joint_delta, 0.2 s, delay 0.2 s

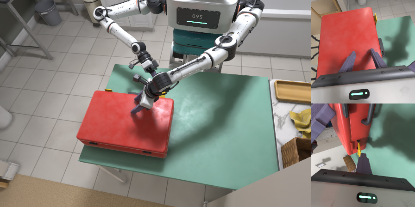R joints 60 74 -85 137 -149 25 -25, 432 -104 72, 58 66 -49, -60 -7 -80, 0. L joints 96 -13 -98 33 124 -63 -43, 583 -196 124, 6 -56 -82, -99 -11 0, 60. Torso joints 282. Base. Camera 979 109 932, -46 -23 -86, -29 95 -9

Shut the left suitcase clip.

R513499498496523500487500 L488486493480495497493500 B500500500
